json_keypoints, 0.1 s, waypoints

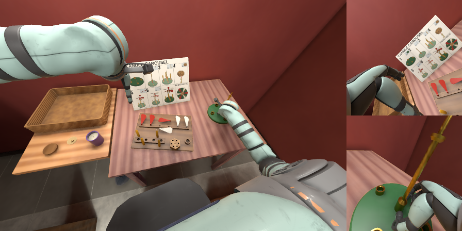R 458 -517 28, 40 2 -92, 6 -100 1, 18, tips 13 17 91, 14 59 92, 6 37 55. L 468 -2 335, 0 0 -100, -100 0 0, 81, tips 13 10 103, 18 -89 104, 3 -90 105. Camera 131 -29 605, 55 -24 -80, -35 -94 4
{"right": {"points": [409.7, -519.0, 138.1, 456.9, -497.6, 28.1, 459.2, -535.7, 28.4], "thumb": [13.4, 17.3, 91.4], "index": [14.5, 58.6, 92.2], "middle": [5.5, 37.5, 54.7]}, "left": {"points": [467.8, -1.8, 454.9, 417.2, -1.7, 335.1, 517.8, -1.7, 334.8], "thumb": [12.7, 10.3, 103.3], "index": [17.8, -89.0, 104.3], "middle": [3.4, -89.5, 105.2]}}

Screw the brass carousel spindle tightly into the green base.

{"right": {"points": [414.5, -541.2, 137.5, 447.5, -499.9, 28.0, 466.7, -534.4, 27.9], "thumb": [13.8, 16.7, 91.1], "index": [14.0, 62.4, 92.1], "middle": [5.5, 36.5, 60.7]}, "left": {"points": [467.5, -2.3, 455.0, 417.1, -2.2, 335.0, 517.7, -2.2, 334.9]}}
